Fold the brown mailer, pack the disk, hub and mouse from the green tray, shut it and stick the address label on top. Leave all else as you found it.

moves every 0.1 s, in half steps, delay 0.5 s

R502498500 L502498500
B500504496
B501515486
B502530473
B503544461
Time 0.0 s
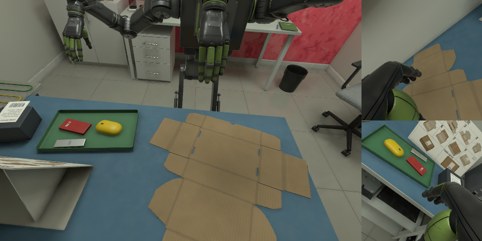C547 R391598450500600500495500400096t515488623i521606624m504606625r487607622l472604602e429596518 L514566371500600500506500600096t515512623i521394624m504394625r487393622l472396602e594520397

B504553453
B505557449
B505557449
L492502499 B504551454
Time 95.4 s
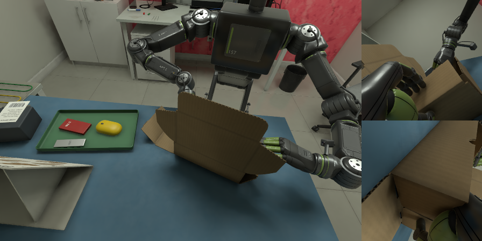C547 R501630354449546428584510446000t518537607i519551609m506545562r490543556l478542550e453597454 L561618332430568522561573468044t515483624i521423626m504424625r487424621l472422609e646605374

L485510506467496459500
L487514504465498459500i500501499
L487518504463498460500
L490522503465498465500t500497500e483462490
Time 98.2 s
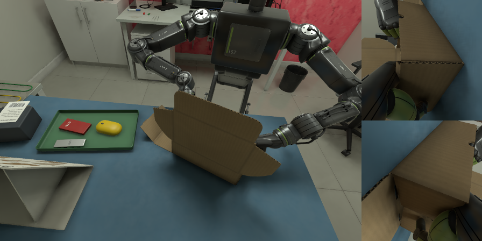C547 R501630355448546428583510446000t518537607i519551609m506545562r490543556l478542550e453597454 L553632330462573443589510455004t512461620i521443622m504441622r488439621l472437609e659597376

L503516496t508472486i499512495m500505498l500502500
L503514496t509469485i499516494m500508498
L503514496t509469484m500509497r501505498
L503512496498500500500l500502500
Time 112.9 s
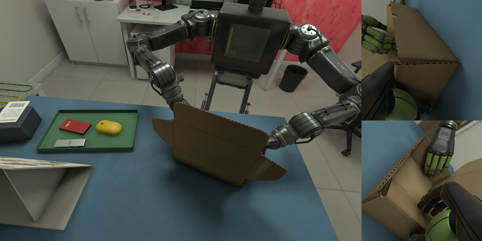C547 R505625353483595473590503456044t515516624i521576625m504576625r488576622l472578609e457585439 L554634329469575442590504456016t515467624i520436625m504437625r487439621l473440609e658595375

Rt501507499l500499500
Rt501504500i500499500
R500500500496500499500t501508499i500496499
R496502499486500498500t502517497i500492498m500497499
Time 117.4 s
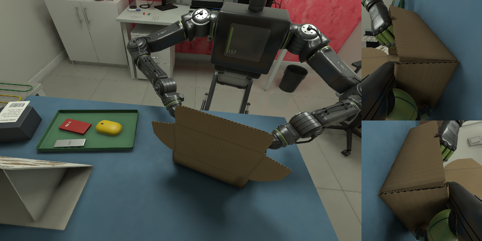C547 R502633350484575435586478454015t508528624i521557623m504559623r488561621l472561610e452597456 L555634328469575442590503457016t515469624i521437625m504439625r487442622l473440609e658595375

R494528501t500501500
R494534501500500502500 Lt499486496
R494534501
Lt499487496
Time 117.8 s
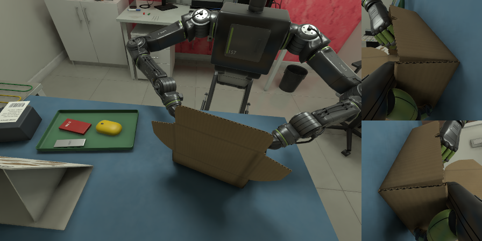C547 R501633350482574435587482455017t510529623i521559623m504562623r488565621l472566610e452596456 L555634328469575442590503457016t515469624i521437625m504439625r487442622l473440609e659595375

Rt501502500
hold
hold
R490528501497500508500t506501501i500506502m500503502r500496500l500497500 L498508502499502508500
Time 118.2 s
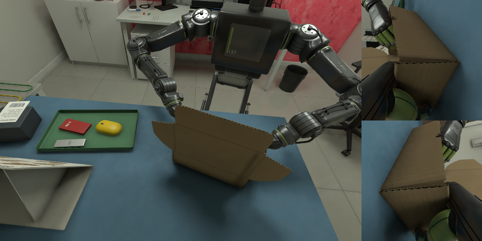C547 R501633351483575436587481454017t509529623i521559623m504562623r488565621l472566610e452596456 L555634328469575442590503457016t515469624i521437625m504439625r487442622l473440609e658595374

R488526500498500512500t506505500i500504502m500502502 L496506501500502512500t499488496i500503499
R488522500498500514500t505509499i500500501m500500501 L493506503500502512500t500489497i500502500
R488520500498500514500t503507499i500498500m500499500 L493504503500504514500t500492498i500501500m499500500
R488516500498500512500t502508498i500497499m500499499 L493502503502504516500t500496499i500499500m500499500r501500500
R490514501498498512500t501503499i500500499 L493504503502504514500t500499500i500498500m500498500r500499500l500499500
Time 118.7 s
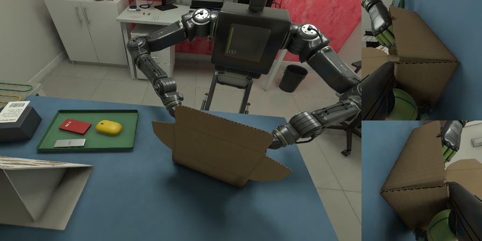C547 R501634351483575437587481454017t509529623i521559623m504562623r488565621l472566610e452596455 L555634329469575442590503457016t515469624i521437625m504439625r487442622l473440609e658595374

R490510501498498512500t501505498i500499499 L493514503501504510500t500500499i500496500m501496500r500496500l500497500
R490508501498500512500t501506498i500499500 L496526501m500497500l500497500
L498532502t500497499r500498500
Rt501505499i500498500m500498500l500498500 L500534502l500499500
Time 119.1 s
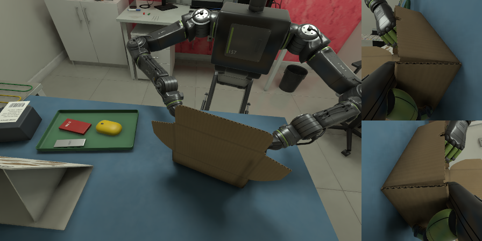C547 R500634351477576439588489454014t515533623i520561625m504563625r488561621l472563610e452595454 L554633329463574444590512457019t516473624i521438625m504439625r487442622l473440609e660597376

Ri500497500m500497500 L498534502497502504500t501495500
Rt500505499l500497500 L498532502t501493499
R492510499498498502500i500496500m500498500r500498499 L498532502
Rt500506498i500496499m500498500 L498532502495504503500t502491499
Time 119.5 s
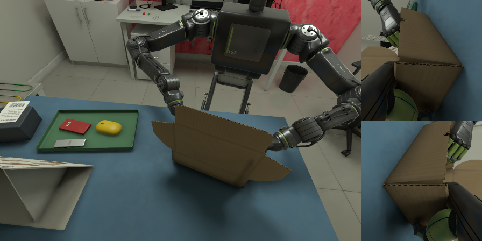C547 R499633351472576441588496454010t516537622i521560624m504563624r488561621l472563610e452594453 L553633329459573445589517457027t515477624i521434625m504436625r487439622l473437609e660599377

Rt500507498m500497500l501497499 Lt502490499i500501500e503514507
Rr500499500 Lt503490499
Lt503489498
R492510499t500508498i500496499l501499500 Lt502492499m500499500r500499500l500499500
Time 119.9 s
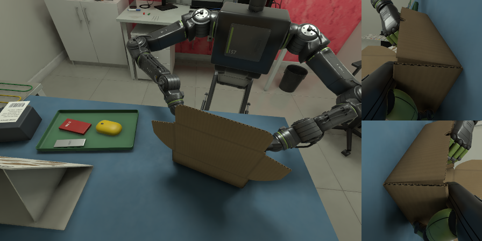C547 R499633351472575440588496453007t516538622i521559624m504561624r488562621l472562610e452595453 L553634329459574446589518458028t514478625i521434625m504435625r487438622l473436609e660599377

R494510497494500497500 L500528502494504501500t502490498i500502499m500501500r500501500l500501500
R498508498493500491500t500506498i500497499l500499500 L500526500492504497500t502486497i500505499
R501506496493500489500t500502499i500499500m500499500l500499500 L502522500491504495500t502483496i500506498m500503499
R501506494492500489500t500500499i500501500m500501500r500501500l500500499 L502520500491504495500i500505499
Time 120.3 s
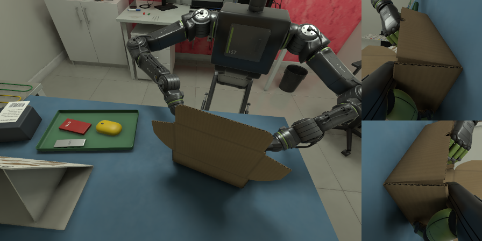C547 R499633351472575440589496454006t516538623i521558624m504560625r488561621l472560610e452594453 L553634329460574446589518458027t514478625i521434625m504435625r487438622l473436609e660598376

R503504494492498489500t500499499i500504500m500504500r500503500l500502500e496502512 L502516500491504495500r500501500l500501500
R503504496492498489500t500498499i500506500m500506500r500506500l500503500 L502514500491504495500i500504499
R503514496i500505500m500505500l500505500 L502510500491502493500t501487497i500505499
R500524498 L504508499493502493500
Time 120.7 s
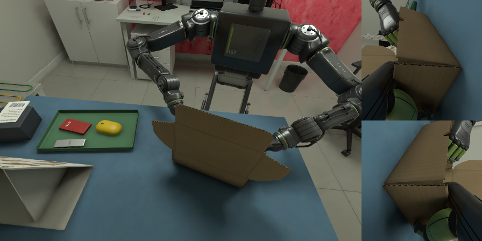C547 R500633351475575439588492454007t515537623i521557624m504559625r488561621l472561610e452595454 L553634329462575445589514458024t514475624i521437625m504436625r487439622l473437609e659597376

R500530500 L504508499494502497500i500508498m500502500r500501500
R498532500t502504499 Lm500503500l500501500
R498534498498500500500
R500532498496500499500t503506499
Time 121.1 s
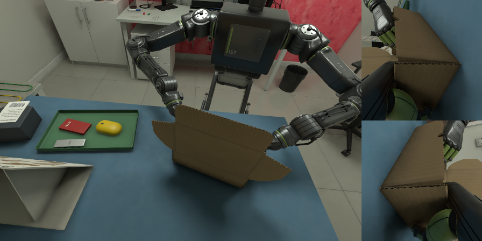C547 R501633351480574436587484454015t515531623i521561624m504563625r488564621l472563610e452595455 L554634329466575443590508456021t515473624i521436625m504438624r487440622l473438609e659596375

hold
Rt504508499
Rt505509499
Lt499488497i500508498m500503499r500501500l499501500
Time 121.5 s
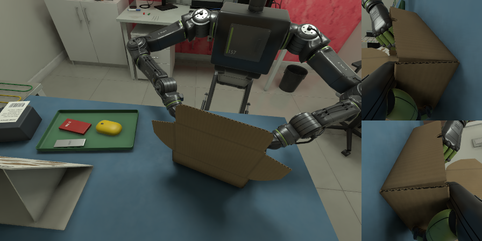C547 R501634350482575436587482454021t514529623i521563624m504565625r488567621l473567609e452596455 L554634329468575442590504456018t515471624i521436625m504438625r487441622l473439609e659595374

Rt503502500i500503501r500496500l500498500
R496526497497498508500t502504500i500501501r500494500l500496500 L500508498
R494520499499498510500t502508499i500498500m500498500l500497500 L500506500
R494516499498500512500t502511497i500495498m500497499 L502504500
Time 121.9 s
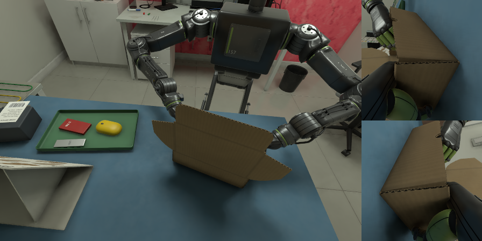C547 R502634350483575436587481454021t513528623i521563624m504565625r488567621l473567609e452596455 L554634329468575442590504456018t515471624i521437625m504438625r487441622l473439609e659595375

R494510499498500514500t502507498i500498499m500499499 L502502500
R494506499498500514500t502509498i500498500m500499500 L500500500
R494502499498500512500t501504499i500501501m500501501 L500496500
R494498501500500512500t501506498i500499500m500499500 L500494500
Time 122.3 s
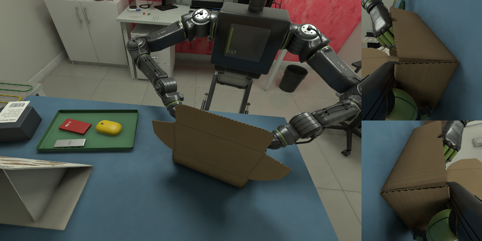C547 R501634351481576437588484454021t514529624i521564625m504565625r488561621l473563609e452595455 L554634329468575442590504456017t515471624i521437625m504439624r487441622l472440609e659595375

R496494501501498510500t500506498 L502494502
R503494507499498506500t500508498i500496499m500496499r500498500l500497500 L508494511498498502500t498488497i499507498m500502499r500501500l500501500
R510496514497496504500 L515496522498496502500
R514498516498494502500r500499500 L518496527r500502500l500501500
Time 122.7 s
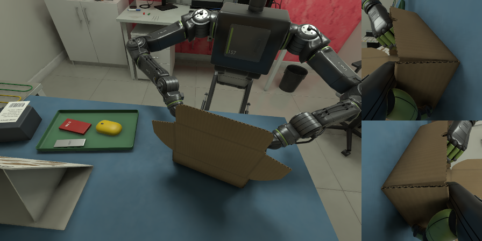C547 R500633351475575439588492454014t516533623i521561624m504563625r488561621l473563609e452595453 L554633329468575442590504456016t515470624i521438625m504440624r487442622l472440609e659595375

R516498516t501506498i500498500r500498499l500498500 L518498527498498500500l500501500
R516500516500496500500t501507498m500499500 L519498525498496500500
R516500514500494500500 L518498527500496502500
R514498514500494500500i500498499m500498500r500499500 L516498527500496502500
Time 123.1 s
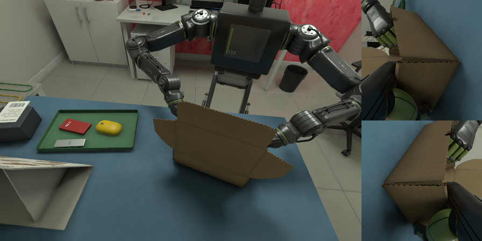C547 R501633352473575439589497455008t516537622i521559624m504560624r488560622l473561609e452594453 L556633330469575441591504458013t515469624i521440625m504441624r487442622l472441609e661594376

R514498514500496500500 L515498524500496502500
R509500509t501508498 L510498516
R503500505
Ri500498500
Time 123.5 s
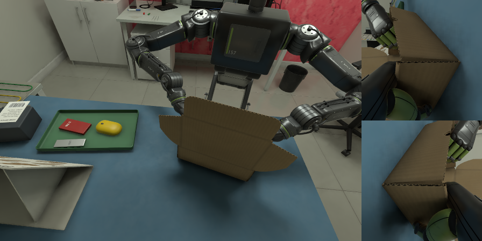C547 R504633355475574438591497459007t516537622i521558624m504560624r488560621l472560610e451594455 L560633336472574439592503461013t514469624i521441624m504441624r487443622l472441609e666594378

Ri500497500
Rm501498500 Lt500484495i500507498m501502500
Rt501509497 L504498503498496500500t501471489i500513495m501506498
Rm500497499 L506498501498490500500t504461480i499519491m501509496
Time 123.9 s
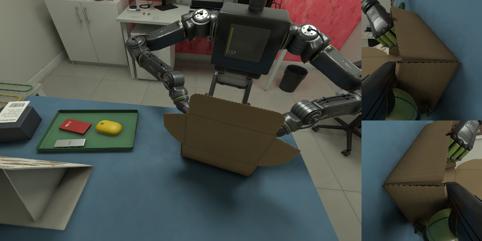C547 R506633357476574438592497461006t516537623i521558624m504559624r488560621l473560610e451594455 L562633338473574439593504463013t514469624i521441624m504441624r487443622l472441609e669594380

Ri499497499 L506498501500488502500i499519491r501506498
R500500500498500500500 L504498501500488502500t504463480i499516492m500507497l500502500
L506498501498488502500t504464481e502500502
Rl500498499 L506498499498490502500m500508497r501507497
L506498499498492502500l501503499
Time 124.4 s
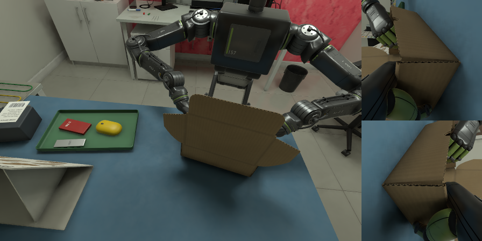C547 R506633357476575438592497460006t516537623i521557624m504559625r488560622l473560610e451594455 L563633338475575438594503466006t514466624i521445623m505444623r487443622l472441609e669594380

Ri500496499
L504498499500498500500
Rl501499500 L505498497
hold
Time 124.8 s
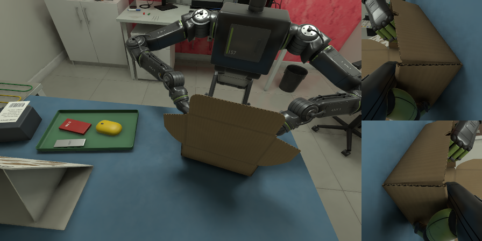C547 R506633357476574438592497461006t515537623i520558624m504559625r488560622l472560610e451594455 L564633338480574436597503474003t514463623i522446623m505444623r488443622l472442609e669595380

hold
L502510498t505467483i498514494m499507497r500507497
L500522498t503474489i499509497m499505498r500506497l501502499
R498498502 L500526500500498502500t502481493i500506499m500504499r500505498
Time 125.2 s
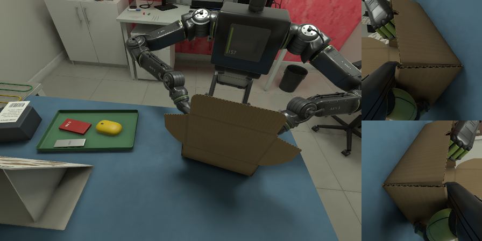C547 R506633357476574438592497461006t515537623i520558625m504559625r487560622l472560609e451594455 L564633338481574436597504476003t514463623i521446623m505444623r488443622l472442609e669595380

L500526500499498504500t503484494i501504499m500503499
L500526502501498506500t504485495i500503499m500501500r501503499l501501500
L498526502501500510500t504486495i500502499
L496526501502500512500t504487497i500501500m500500501
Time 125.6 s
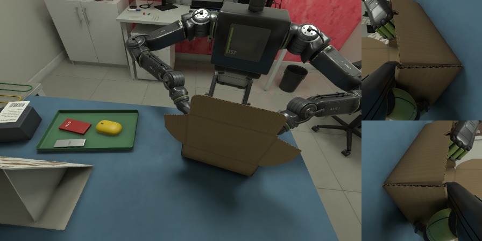C547 R506633357476574438592497461006t515538623i520558625m504559625r487560622l473561609e451594455 L564633338481574436597504476003t514464623i521446623m505444623r488443622l472442609e669595380

L493528503502500514500t504488497i500499500r500502499l500501500
Rt499509497l499499500 L493528503502500516500t504488497
L493526503502500516500m500499500
Rt499510497 Lt505486496
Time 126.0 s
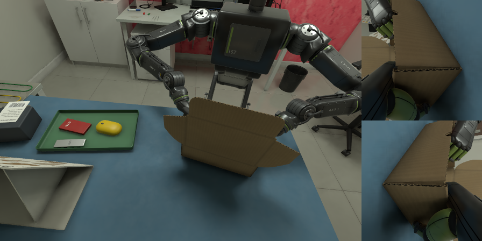C547 R506633357476575438592497460006t516537623i521557625m504559625r488560622l473560609e451594455 L563634338479575437597508477005t512466624i521447623m504444623r487443622l472442609e669597381

Lt506486496
Rl500499500
Lt506486497i500499501
Rt498510497 Lt506484496
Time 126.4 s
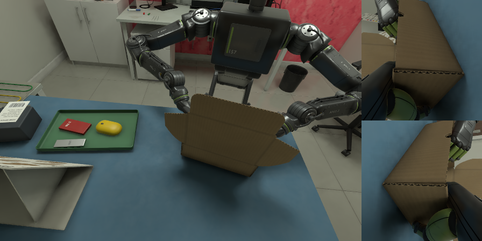C547 R506633357475575438592497460006t516537623i521557625m504559625r488560622l473560609e451594455 L562634339473575440596518479009t510470625i521446623m504444624r488444621l472442609e670598382

Rl500498500 L498522500494504499500t506483496i500501500
L500518500493504495500m500501500
L500514500491502493500
Rl500498499 L502510500491502493500
L502504500491502493500
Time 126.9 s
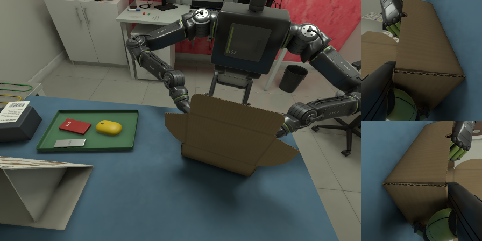C547 R506633357475575438592497460006t516537623i521557625m504559625r488560622l473560610e451594455 L562634339472575441596520479012t510471624i521445624m504443624r488444621l472442609e670598382

L504500501493502493500
L504496499493502491500
L504494499493502491500l500502500
L504494501i500503499m500502499
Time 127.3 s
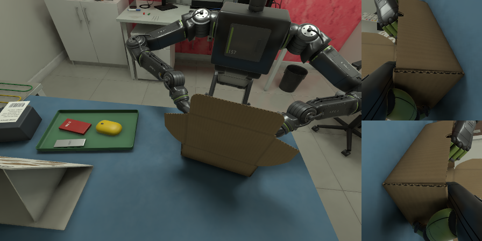C547 R506633357476575438592497460006t516537623i521557625m504559625r488560622l472560610e451594455 L563634339477576439597512478007t511468624i521447624m504444624r487444621l472442609e670597381

Lm500503499
Lt502489497i499504499l500502499
hold
hold
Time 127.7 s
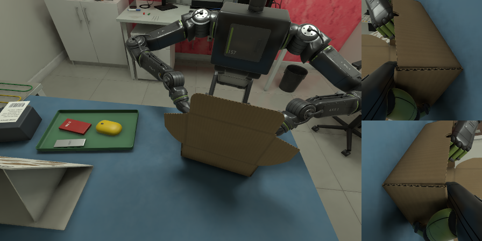C547 R506633357476574438592497461006t516537623i520557625m504559625r488560622l472560609e451594455 L563634338481575437597505477006t513466624i521445624m504443624r487443622l472442609e669596380

L504498499501498506500t502490497
L504500499502498512500t501491498i500503499
Rt499510496i500494498m501495498l501499500 L504510499504500515500t501492498
L502520500504500515500i500502499m500502499l500502500
L502526500503500510500i500501500m500501500
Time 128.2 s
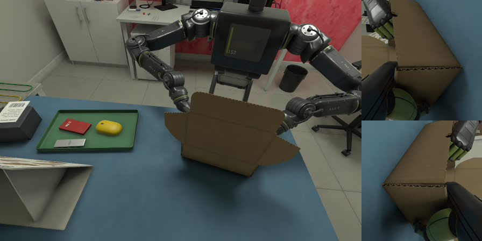C547 R506633357476574437592497461006t515538623i520558625m504559625r487560622l472560609e451594455 L564633338482575436597503476005t513465624i520445624m504444625r487443622l472442609e669596380

L504530501501500506500t502492498i500499500r500501499l500502500
L506532501t501497499r500501500l500501499
L506532499497502504500t501500500m500499500r500499500l500499500
L506530499t501501500i500498500m500498500r500498500l500498500
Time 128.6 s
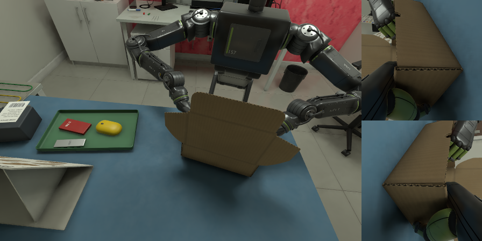C547 R506633357476574437592497461006t515538623i521558625m504559625r487560622l472560610e451594455 L563634338477574437597510477006t512467624i520446624m504444624r487443622l472442609e670597382

Lt502499500i500499500l500499500
Lt502501500i500497500m500496500r500497500l500497500
Lt502503500i500496501m500496500r500496500l500496500
hold
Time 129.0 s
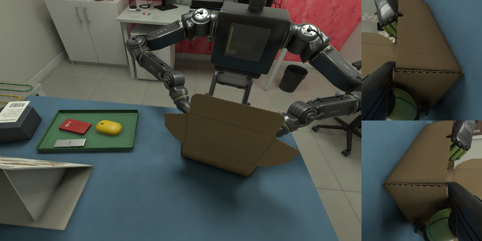C547 R506633357476575438592497460006t516537623i521557625m504559625r487560622l473560610e451594455 L563634339475576440596514478008t511469625i520446624m504445624r487443622l472441610e670597382

Li500498500m500498500
Lt501499499i500498500m500498500r500498500l500497499
Lt501498500i500497501m500498501
Lt502498500i500496501m500498501
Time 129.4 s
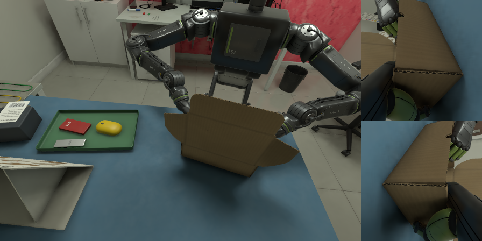C547 R506633357476575438592497460006t516537623i521557625m504559625r487560622l473560610e451594455 L563635339475576441596515478012t511471625i520445624m504442624r487440621l472439610e670597382

hold
hold
L508522497490500501500t502495499i500501500m500501500r500507500l500508500
L508516497490500497500t502491498i500504499m500502499
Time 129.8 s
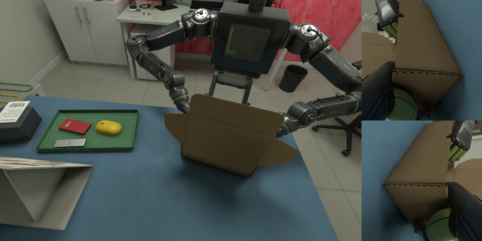C547 R506633357476575438592497460006t516537623i521557625m504559625r487560622l473560610e451594455 L562635339474577441596515478018t513472624i520441624m504438624r487436621l472434609e670597382

L508512497491502495500t502487497i500506499m500503499
L508506497490502497500t501491498i500503499
L508500497490502497500t501489496i500503499m500502499r501502499
L507496497490502497500
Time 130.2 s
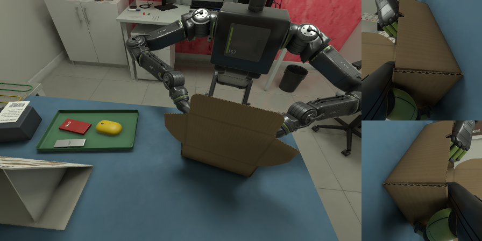C547 R506633357476575438592497460006t516537623i521557625m504559625r487560622l473560610e451594455 L563635339475576441596515478019t514472625i520437625m504437625r487436622l472433609e670597382

L507492497493502495500t501489497i500503500m500502500
L506488499494502497500i500502500r500502499l500501500
L504490501494500499500t500492498
Lt500491497i500504498m500503499
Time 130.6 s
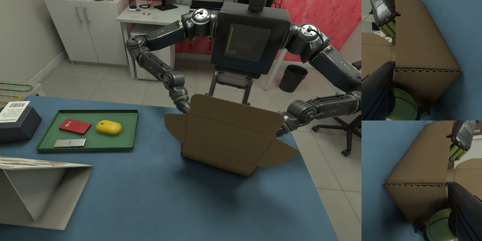C547 R506633357476575438592497460005t516537623i521557625m504559625r487560622l473560610e451594455 L563634339479576439597509478010t515466624i520442624m504440624r487441622l472440609e669596381

L502496500
Rt499511497r500500501l500499500 Li500504499
B500499501
B500493508
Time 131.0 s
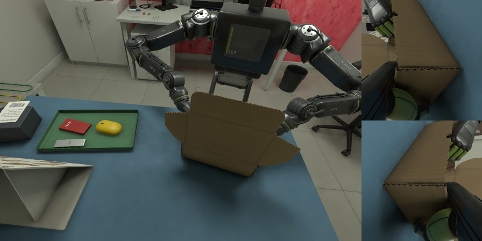C547 R506633357476574437592497461005t515538623i521557625m504559625r487560622l473560610e451594455 L564633338482575437597504477006t516464623i521443624m504441624r488440622l472439609e669596380

Rt499511496r500497499 B500481521
B501468536
R489502505500500498500 B501456548
B502448557
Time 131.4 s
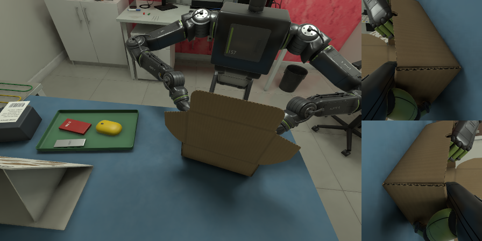C547 R506632357476574437592497461005t515538623i521558625m504559625r487561623l473560610e451594455 L564633338483574436597503477006t516463623i521443624m504441624r488440622l473439609e669596381

B503442564
B503440566
L504498499500500502500 B503442565
L504498499 B502447560
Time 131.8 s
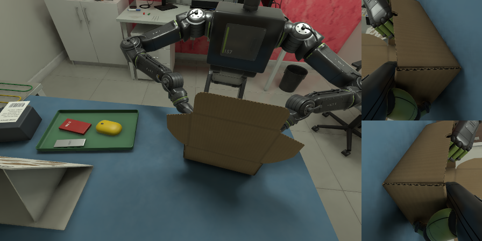C547 R507632354481574436595497468005t515538623i521558625m504559625r487560622l473560610e445594450 L566633340488574434599503485006t516464623i521443624m504441624r488440622l473439609e667596388

B502454552
R502500500 B501464541
B501477526
B500490511
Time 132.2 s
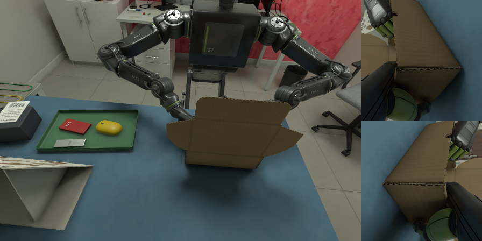C547 R505633348496574433599496490005t515538623i521558625m504559625r487560622l473560610e424594426 L566633347502575433600503506006t516464623i521443624m504441624r488440622l473439609e654596418

hold
hold
hold
hold
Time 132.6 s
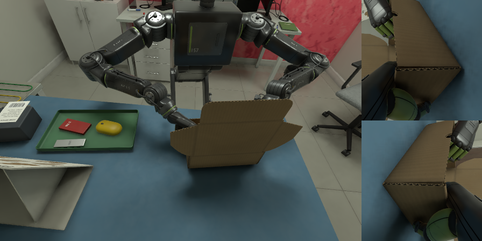C547 R505633344504574433600496502005t515538623i521558625m504559625r487560622l473560610e416594411 L566633351511575434598503519006t516464623i521443624m504441624r488440622l473439609e645595433

hold
hold
hold
hold
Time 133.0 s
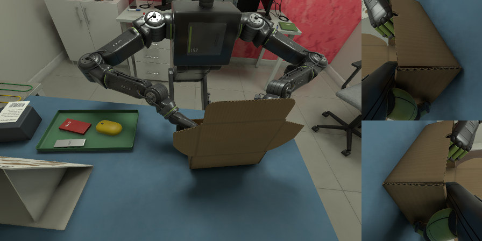C547 R507632344504574433600497503005t515538623i521558625m504559625r487560622l473560610e416594411 L568633351510575434598503519006t516464623i521443624m504441624r488440622l473439609e645596433

R500498498502498500500 L503498496502502500500
R501496494504496499500t500508497i500495498m500497499 L503496492504506503500t500493498r500502499l499501500
R501496492504494499500t500503499i500498499m500499499r500499500 L505496491503508505500t500498500i500501500m500501500r500501500
R501496492504494499500t500499500i500501500m500501500r500501500l500501500 L507494491501506504500t500501500i500499500m500499500r500499500l500499500
R501496492504496499500t500497500i500503500m500503500r500504500l500503500 L507494491502506502500t500503500i500497500m500496500r500496500l500497500
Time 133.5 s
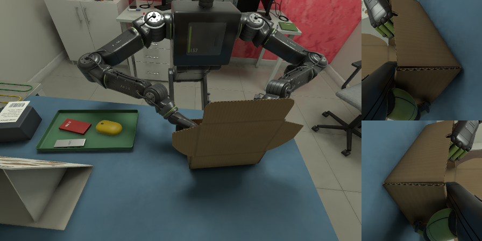C547 R506632344504574433600497503005t515538623i521558625m504559625r487560622l473560610e416594411 L567633351511575434598503519006t516464623i521443624m504441624r488440622l473439609e645596433

R501490496506496499500t499495500i500505500m500505500r500505500 L505490493506506503500t500505500i500495500m500495500r500494500l500495500
R499464508516496500500t499492500i500506500m500507500r500507499l500508499 L501464506516506504500t500504500m500496500l500495500
R497438522528496504500t500493501i500505500m500504500r500504499 L499438524528504502500r500498500l500497500
R496424530534496505500t500495501i500502500 L498424530534504501500t500502500i500498500m500499500r500498500l500496500
